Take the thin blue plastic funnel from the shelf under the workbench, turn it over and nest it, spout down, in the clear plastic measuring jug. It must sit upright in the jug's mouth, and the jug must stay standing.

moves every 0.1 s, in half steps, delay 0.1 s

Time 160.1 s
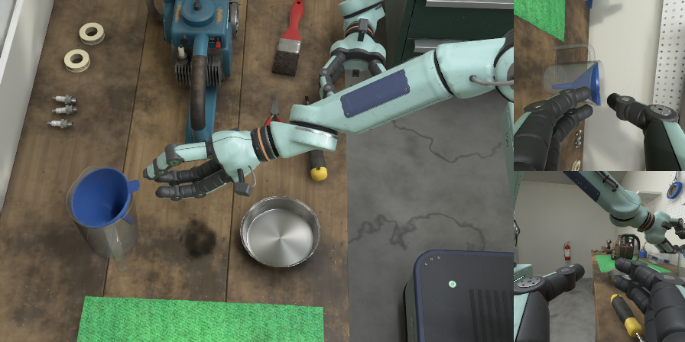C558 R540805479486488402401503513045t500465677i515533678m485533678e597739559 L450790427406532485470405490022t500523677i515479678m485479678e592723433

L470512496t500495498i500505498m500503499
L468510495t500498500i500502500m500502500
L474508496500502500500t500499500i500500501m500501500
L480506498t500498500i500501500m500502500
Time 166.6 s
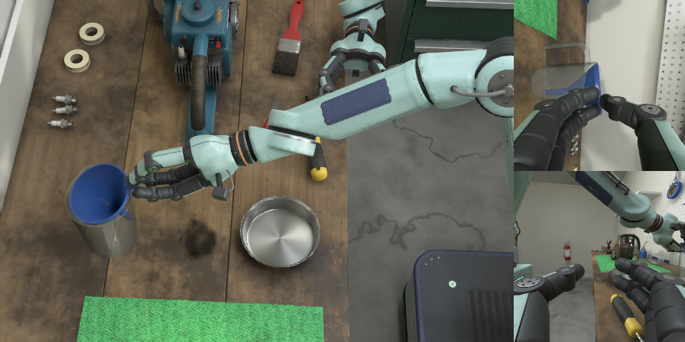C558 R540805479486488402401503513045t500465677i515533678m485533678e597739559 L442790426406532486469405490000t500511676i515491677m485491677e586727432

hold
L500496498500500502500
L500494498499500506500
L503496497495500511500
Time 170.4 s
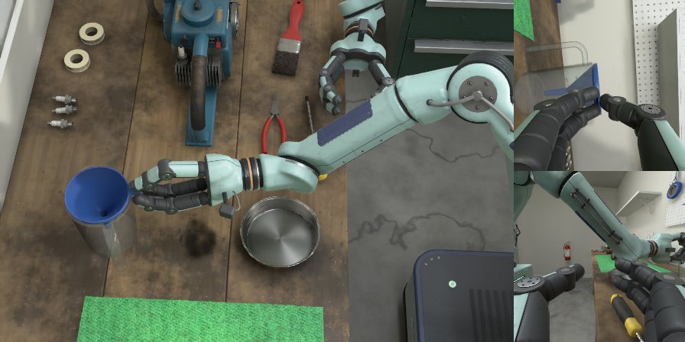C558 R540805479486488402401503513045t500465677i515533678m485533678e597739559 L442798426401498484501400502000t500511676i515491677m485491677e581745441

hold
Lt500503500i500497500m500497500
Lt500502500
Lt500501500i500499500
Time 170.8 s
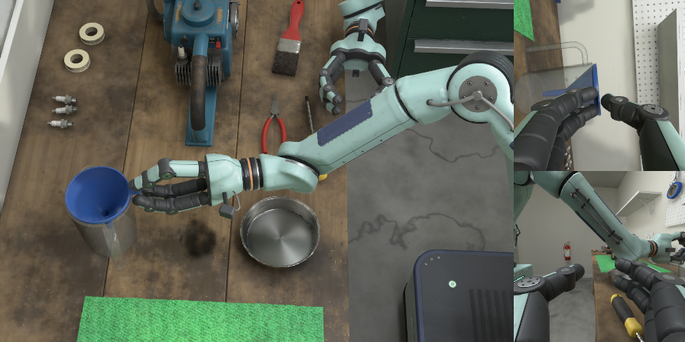C558 R540805479486488402401503513045t500465677i515533678m485533678e597739559 L442797426401498484501400502005t500515676i515487677m485487677e581745441

Lm500499500
hold
hold
Li500499501m500500501
L506500499t500505501i500494501m500495501
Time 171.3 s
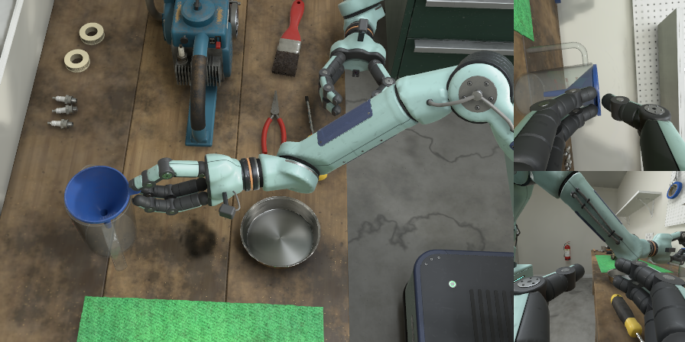C558 R540805479486488402401503513045t500465677i515533678m485533678e597739559 L442798426401498484501400502006t500515676i515487677m485487677e581745441

L512500501t500509501i500491501m500491501
L522498503t500512500i500489500m500488500
L534498505t500512500i500488500m500488500
L546492504t500512500i500488500m500488500
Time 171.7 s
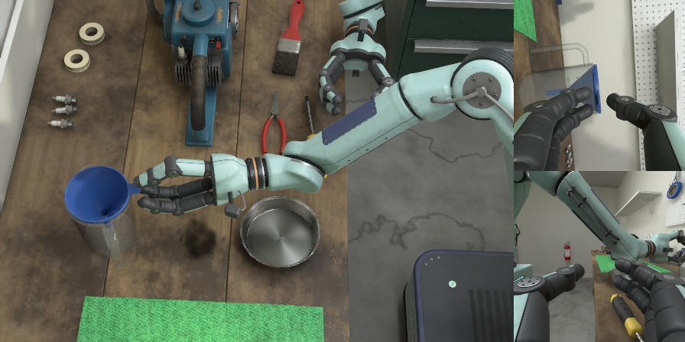C558 R540805479486488402401503513045t500465677i515533678m485533678e597739559 L446797427401498484501400502028t500526676i515476678m485476678e584743443

L560482499t500512500i500488500m500488500
L567470492t500512500i500488500m500488500
L568464488i500491500m500491500e555450512
L558462486e550454507
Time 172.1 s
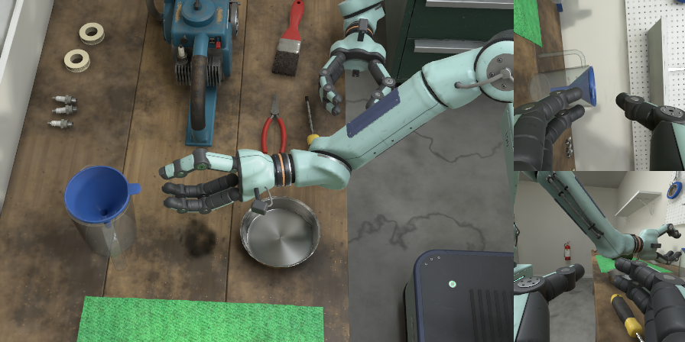C558 R540805479486488402401503513045t500465677i515533678m485533678e597739559 L459792426401499484501400502056t500540677i515462678m485462678e594734445

L546466486e541462501
L531478488
L515490495
hold
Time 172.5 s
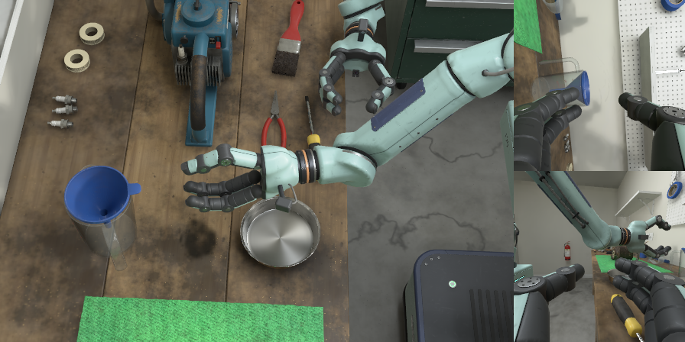C558 R540805479486488402401503513045t500465677i515533678m485533678e597739559 L467788424401499484501400502059t500542677i515460678m485460678e600728445

hold
hold
hold
hold
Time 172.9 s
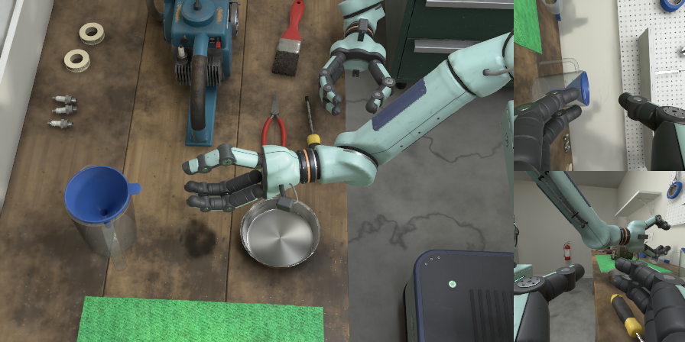C558 R540805479486488402401503513045t500465677i515533678m485533678e597739559 L467788424401498484501400502059t500542677i515460678m485460678e600729445

hold
hold
hold
hold
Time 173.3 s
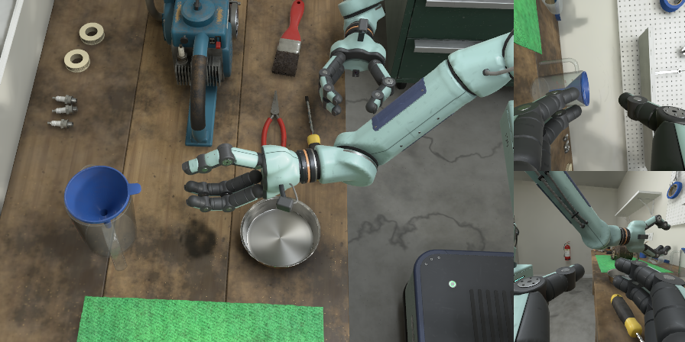C558 R540805479486488402401503513045t500465677i515533678m485533678e597739559 L467788424401498484501400502059t500542677i515460678m485460678e600729445

done
